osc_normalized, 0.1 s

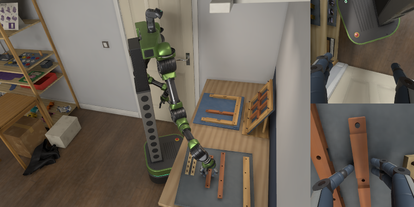R 211 -764 808, 0 0 -100, -91 42 0, 37, tips 0 -28 145, 12 26 146, -12 27 147. L 90 215 684, 7 -3 -100, -92 39 -7, 126, tips 0 75 145, 12 -74 147, -12 -74 147. Base. Camera -122 -1704 2205, 4 80 -60, 98 -15 -13

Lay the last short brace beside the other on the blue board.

[0.000, 0.000, 0.000, 0.000, 0.000, 0.000, 0.53, 0.000, 0.013, 0.000, 0.000, -0.013, 0.000, 0.000, -0.016, 0.000, 0.000, 0.000, 0.000, 0.000, 0.000, 0.000, -1.00, 0.000, 0.000, 0.000, 0.000, 0.000, 0.000, 0.000, 0.000, 0.000, 0.000, 0.000, 0.000]
